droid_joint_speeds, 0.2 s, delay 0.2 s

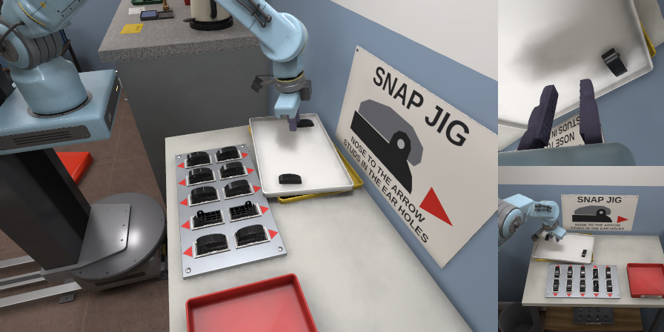R joints 31 55 10 75 -18 46 -1, 669 -273 70, 22 -2 -98, 53 84 10, 27. Torso joints 519. Camera 431 -810 442, 16 72 -68, 97 -23 -2

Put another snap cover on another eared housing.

[-0.12, 0.11, 0.07, -0.25, -0.23, 0.23, -0.51, 0.63, 0.000]
